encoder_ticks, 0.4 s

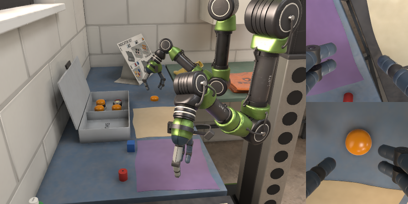R joints 32 -8 134 28 -95 144, 392 -353 79, 0 0 -100, -97 -26 0, 53, tips 0 -36 145, 12 34 147, -12 34 147. L joints 23 -4 138 -26 -100 -151, 376 397 119, 0 0 -100, 43 90 0, 52, tips 0 35 146, 12 -34 146, -12 -34 146. Torso joints 568. Base. Camera 502 1003 594, -7 -91 -41, -100 8 -1
2413,1957,3570,2371,966,3683,53,0,-36,145,12,34,147,-12,34,147,2311,2005,3613,1757,908,331,52,0,35,146,12,-34,146,-12,-34,146,568,0,0,2048

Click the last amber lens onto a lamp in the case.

2418,1931,3537,2369,1016,3652,53,0,-35,146,12,35,147,-12,35,147,2310,2005,3613,1757,909,331,53,0,35,146,12,-34,146,-12,-34,146,568,0,0,2048
